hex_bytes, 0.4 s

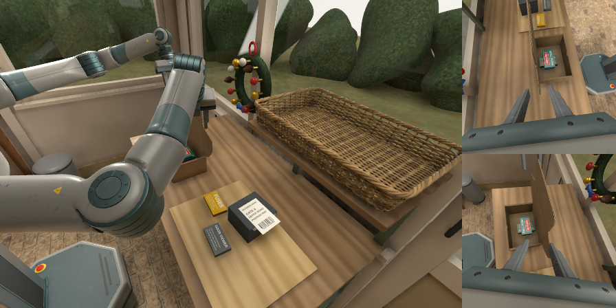R -111 382 659, -6 87 48, 98 -4 20, 54. L -239 405 954, 22 91 -36, -85 -1 -53, 50. Base. Camera 642, 2 61 79, 100 -3 0

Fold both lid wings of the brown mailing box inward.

7CB99E8249B57795C99C78008008008008008009C1800800800
